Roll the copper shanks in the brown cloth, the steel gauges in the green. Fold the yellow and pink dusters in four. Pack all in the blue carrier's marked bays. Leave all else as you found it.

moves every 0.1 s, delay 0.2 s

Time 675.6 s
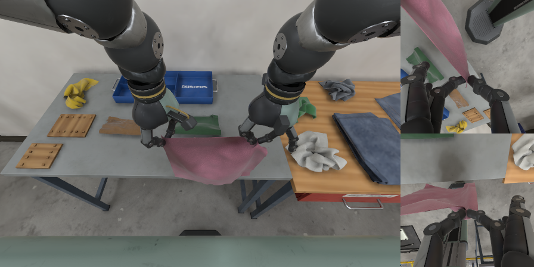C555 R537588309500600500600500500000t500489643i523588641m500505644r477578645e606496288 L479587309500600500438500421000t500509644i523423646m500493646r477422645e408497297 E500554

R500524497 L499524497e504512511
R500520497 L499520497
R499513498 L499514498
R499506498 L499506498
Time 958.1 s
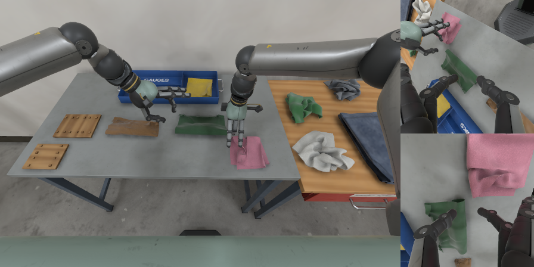C555 R536644363497600500500500400040t500470645i523601631m500528647r477602629e588541318 L472613354556583499427548451034t500527645i523397629m500475647r477398629e383551299 E500554

R505503494 L495497489489489491500
R506503493500500499500 L496497489488488490500
R506503494 L497498489488488490500
R505503494501500499500m500501500 L497498490489489491500
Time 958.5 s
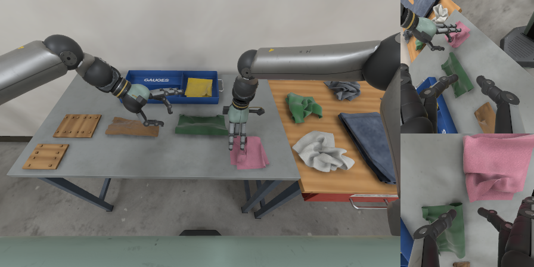C555 R538646361498600501500501400040t500470645i523601631m500528647r477602629e590542318 L470612350568574497445548432034t500527645i523397629m500475647r477398629e377555292 E500554

R504504495 L497498491490489491500
R503504495 L498498493490489491500
R503504496500500499500 L499499494489490491500
R502503496 L500500496489491492500
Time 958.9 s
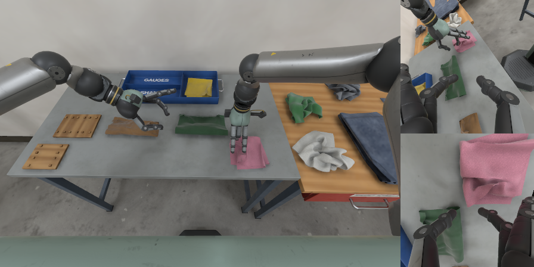C555 R540648359499600502500502400041t500470645i523601631m500529647r477602629e592543317 L468612346578563498465541416034t500527645i523397629m500475647r477398629e371560284 E500554

R502504497 L500500498487494492500
R502504497 L500500499485497491500
R502504498 L500501500484499491500
R502504498 L501501500484499492500
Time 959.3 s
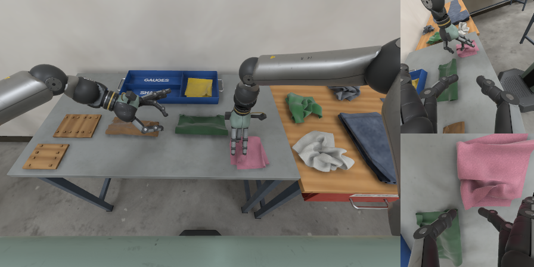C555 R540650358500600502500502400041t500470645i523601631m500529647r477602629e592544317 L468611345585552496479527406034t500527645i523397629m500475647r477398629e369563280 E500554

R502504498 L501500500485499492500
R501504497 L501499499487499493500
R501503498 L500500498491500495500
L500500499494500497500
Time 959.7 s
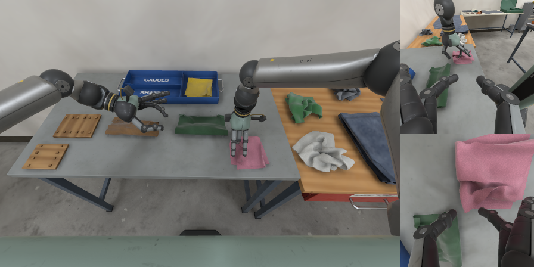C555 R541652358500600502500502400041t500470645i523601631m500529647r477602629e592545317 L468612345591539487483507402034t500527645i523397629m500475647r477398629e371567282 E500554

R501500499
hold
hold
hold
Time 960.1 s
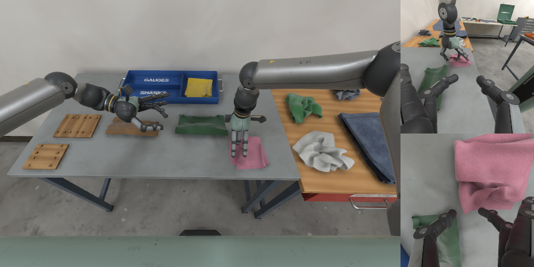C555 R541652358500600502500502400041t500470645i523601631m500529647r477602629e592545317 L468612345593534484483500401034t500527645i523397629m500475647r477398629e373569283 E500554

L501499498
hold
R500499500
L501499499
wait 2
R501501498499500500500
